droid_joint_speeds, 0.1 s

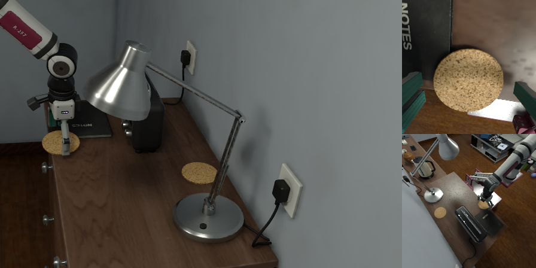R joints 73 35 -15 100 21 48 -15, 344 -527 22, 12 0 -99, -99 -8 -12, 120. Torso joints 429. Camera -944 -409 806, 81 -33 -49, -30 -94 13

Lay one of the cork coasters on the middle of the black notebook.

[0.01, 0.01, 0.01, 0.02, 0.01, -0.04, -0.01, 0.00, 0.000]
